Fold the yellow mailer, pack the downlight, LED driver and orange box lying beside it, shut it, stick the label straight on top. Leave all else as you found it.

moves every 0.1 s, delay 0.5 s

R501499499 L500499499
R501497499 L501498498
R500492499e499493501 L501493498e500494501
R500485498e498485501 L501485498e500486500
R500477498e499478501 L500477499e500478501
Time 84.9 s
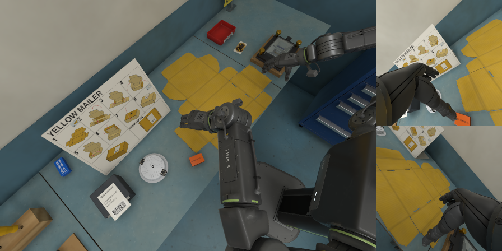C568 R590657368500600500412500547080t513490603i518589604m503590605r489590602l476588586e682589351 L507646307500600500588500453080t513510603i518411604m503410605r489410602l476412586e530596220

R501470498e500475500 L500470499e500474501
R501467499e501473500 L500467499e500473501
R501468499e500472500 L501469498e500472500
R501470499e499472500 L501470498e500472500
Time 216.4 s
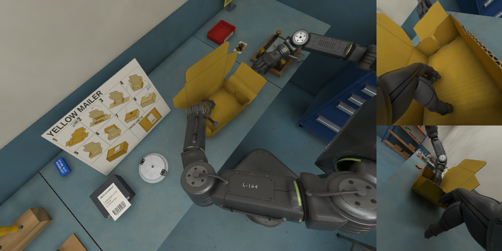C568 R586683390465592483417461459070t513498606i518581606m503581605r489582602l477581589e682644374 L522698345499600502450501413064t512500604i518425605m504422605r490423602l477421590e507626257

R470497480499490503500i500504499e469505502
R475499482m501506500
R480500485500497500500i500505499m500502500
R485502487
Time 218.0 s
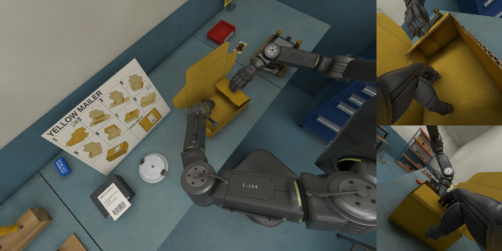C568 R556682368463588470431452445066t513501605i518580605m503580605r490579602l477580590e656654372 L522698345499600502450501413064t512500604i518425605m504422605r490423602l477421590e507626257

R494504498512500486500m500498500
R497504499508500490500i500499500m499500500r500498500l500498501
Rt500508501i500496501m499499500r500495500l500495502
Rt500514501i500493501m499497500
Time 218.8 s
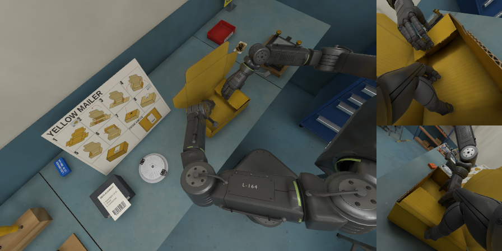C568 R550684363495600496422494438068t513498604i518579605m504580605r490579602l477580590e642646377 L521698345499600502450501413064t512500604i518424605m504422605r490423602l477421590e507626257

R499502498t500520499i500493500m500497500
R500505498501500498500t501538494i499483499m500492499 L501506497
R502506498502500497500t503551487i499476497m500488499 L501505497
R501507498t503549486 L500503498
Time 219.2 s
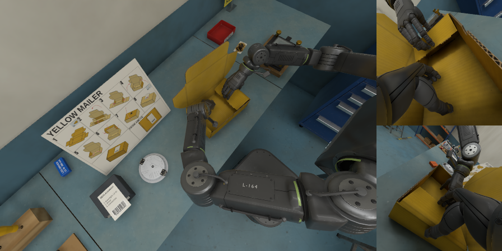C568 R551684363497600498422496438062t514501605i518575606m503578605r490575602l477575592e642646378 L522698345499600502450501413064t512500604i518425605m504422605r490423602l477421590e507626257

R500507498t505549478i500476492m500484497r500495500l500496500 L500502498
R500508499t504540478i500474490m501482496r500489500l500490500
R502508500t503530483i500473488m501484496r500485500l500486500
R503509501i499472487m500489498r500483500l500485500
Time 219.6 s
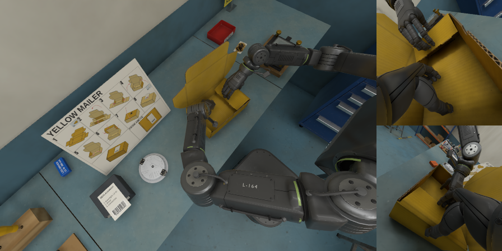C568 R551685364498600498422497438056t514503605i518570606m503574605r490575602l477575592e642646378 L522698345499600502450501413064t512500604i518425605m503423605r490423602l477421590e507626257

R504512502t503526485i500471487m500489498r500487500l500488500
R504514503
R505516503t504529481i499479491m500491497r500496500l500496500
R506518504r501492497
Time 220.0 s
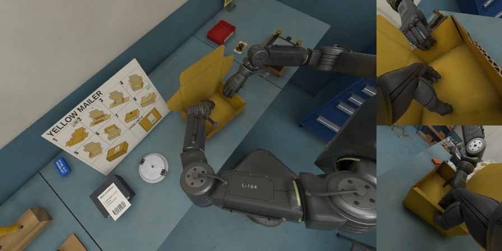C568 R552687364500600500422500438009t515535600i517556604m503557603r490570602l477570592e642646378 L521698344499600502450501413063t511500604i518424605m503426605r490423602l477421590e507626256

R506521504t504528482l501496499
R507523505
R507523505
R509522506
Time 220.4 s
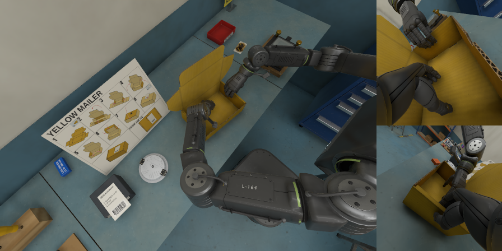C568 R552687364499600500422499438003t514536600i517551603m503553603r489554603l477555592e643646377 L521698344499600502450502413063t511499604i518423605m503424605r490423602l477421590e507626256

R509523507
R509522507r500493498
R510522508500501498500
R511521508498501499500
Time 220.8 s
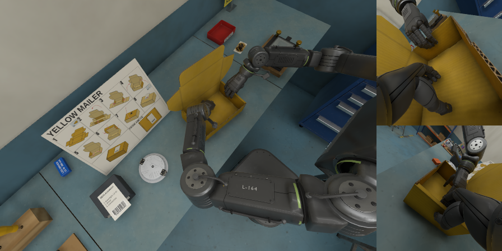C568 R552689364498600500422498437003t514537599i517552604m503553603r490553602l477554592e643647377 L521698344499600503450502413062t510498604i518423605m503423605r490423602l477421590e507626256

R511521509497502501500
R509516508496502503500
R507512505495501505500
R507511505494501506500
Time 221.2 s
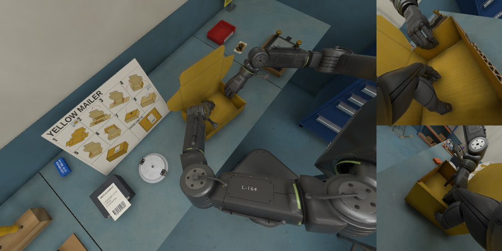C568 R552690365497600500423497437003t514538599i518554604m502554603r490554602l477555592e644647377 L521698344499600503450502413062t510498604i518423605m503422605r490423602l477421590e507626256

R507510505493501507500
R507509505492502507500
R507509505493502507500
R506508505494502507500l500495499e510504496
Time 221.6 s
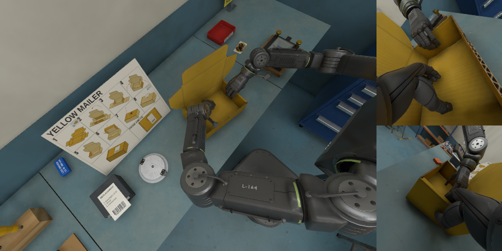C568 R554692366494600497423493437002t515539599i518554605m502555603r489554602l477555592e646648376 L522698344499600502450501413061t512497604i518423605m504422605r490423602l477421590e507626257

R506507505495502505500
R505507504497502503500
hold
Rl500496499
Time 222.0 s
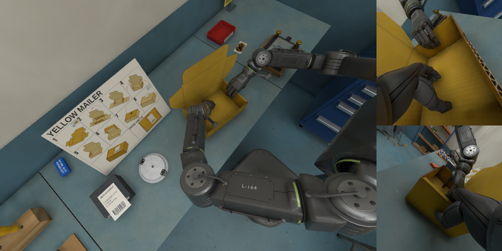C568 R555692366485598489424481437002t515540598i518555605m502555604r489555603l477556592e650650375 L521698344499600502450501413059t512495604i518423605m504423605r490423602l477421590e507626257

hold
hold
R501507500502504500500t502519489i499479491m501491497r501493498l500497500
R499507496505506499500t502515492i499481493m501492498r501494498
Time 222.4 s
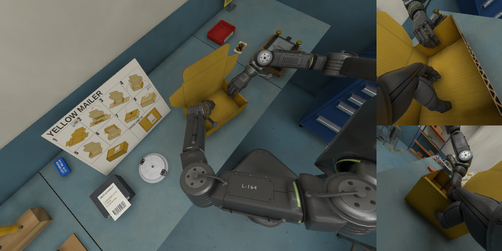C568 R555692367479596483426473439001t515540598i518555605m502555604r489554603l477557592e652651374 L521698344499600502450501413059t512494604i518423605m504422605r490423602l477421590e507626256

R496507493508508498500t501512494i500483494m501493498
R495508491509509497500t501511495i501485495m501494498l501497500
R495511491514508496500t501510496m501495498r500495498
R496513492519505496500t501510496i500488496m501496499
R497514493523503497500i500490497
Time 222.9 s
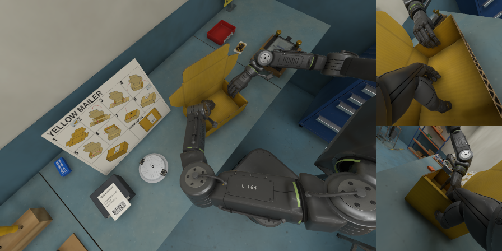C568 R555692367479597485425475439002t515540598i516555605m502555604r489555603l477557592e652651375 L521698344499600502450501413059t512495604i518423605m504423605r490423602l477421590e507626256

R498514494524502500500i499492497m500499500r501498500l500498500
R500513495522502504500t503513495
R501512496519501508500
R502510497517500510500
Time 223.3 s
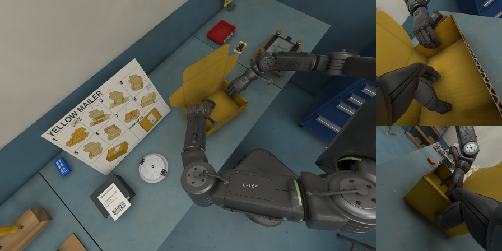C568 R555693366482598500419485444004t513535600i518551604m503552603r489553602l477555592e653650375 L522698345499600502450501413060t511497604i518423605m503424605r490423602l477421590e507626256

R502510497516500510500i500493498r500498499l500498500
R502510497515500509500t503512495r500497499
R502510497514500509500
R503511498511499508500
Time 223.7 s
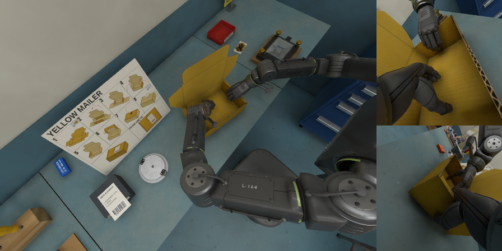C568 R554696365481595526417499444005t512534601i517550604m504552604r490552602l477554592e653651374 L521698344499600502450501413062t511499604i518423605m504424605r490423602l477421590e507626256

R503512499509499506500
Rt502515494
hold
R503511500504498504500
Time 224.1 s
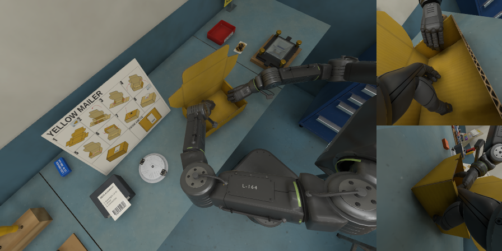C568 R554696364472587541417500444006t513532602i517549604m504551603r490551602l477552592e657654371 L521698344499600502450501413062t511498604i518423605m504424605r490423602l477421590e507626256

hold
hold
Rr500499500
R502510500t501508497i500497499
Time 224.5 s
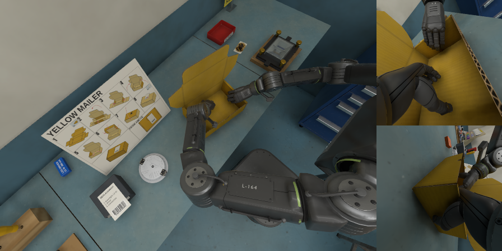C568 R553696364470584546417501445006t513531602i517548603m504551603r490550601l477551592e658656369 L521698344499600502450501413062t511498604i518423605m504424605r490423602l477421590e507626256

R501508499505498505500t499500500i500499500r500501500
R500505498t500499500i500501500m500501500l500501500 L499492498
R500501499504498504500t500499500i500502500m500502500r500502500l500502500 L495473496499502499500
R501492500501499502500t500499499i500503500m500503500r500503500l500503500 L491453494499503499500
R501478501497499500500i500504500m500504500r500504500l500504500 L489441493499504499500t501501500i500499500e490472487
R501464501493500497500t500490501i500511501m500510501r500511500l500510500 L485440488499504499500e490470485
R500455501488500493500t500483502i500517502m500515502r500512501l500515500 L479445482500504499500
R502453502484500490500t500483502i500516502m500513502r500515501l500516500 L471457473501503498500
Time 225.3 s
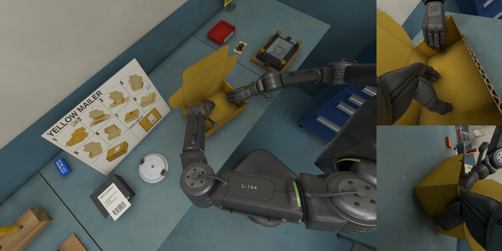C568 R553696364469583547417501444010t512527603i517548603m504552603r490551601l477552592e658656369 L521697344499600502450501413062t512498604i518423605m504423605r490423602l477421590e507626256

R506454505482501489500m500508501 L463474464503503497500
R517462511481503491500i501505500m500504500 L457488458504502497500
R530473519480507494500 L454497454504502497500
R542484526480510497500 L454500453504501497500
